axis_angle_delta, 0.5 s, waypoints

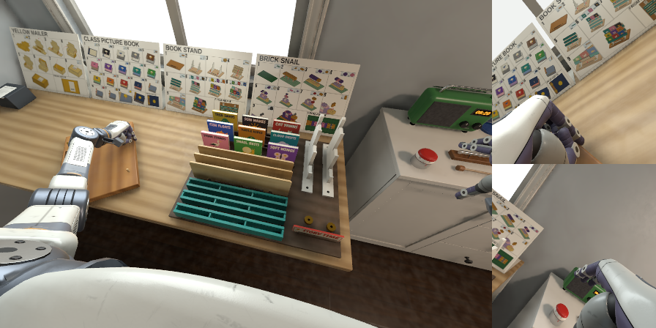R 502 -406 286, 53 0 -85, 85 0 53, 96, tips 15 -12 123, 21 106 124, 4 106 125, -13 107 122, -28 104 102. L 608 648 27, 32 1 -95, -95 -5 -32, 0, tips 21 -44 80, 19 -46 124, 6 -44 74, -10 -40 66, -22 -39 59. Base. Head 14 53. Camera 124 16 661, 59 15 -80, 24 -97 0

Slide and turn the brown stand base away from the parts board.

right position: -0.1 0.1 0.1; rotation: -0.98 -0.01 0.21 0.2; thumb: 0.0 0.0 0.0; index: 0.0 0.0 0.0; middle: 0.0 0.0 0.0; ring: 0.0 0.0 0.0; little: 0.0 0.0 0.0
left position: 0.2 0.2 4.3; rotation: 0.41 0.86 -0.30 0.6; thumb: 0.0 0.0 0.0; index: 0.0 1.1 -0.6; middle: 0.1 0.0 0.1; ring: 0.0 0.0 0.0; little: 0.0 0.0 0.0
base: 0.0 0.0 0.0
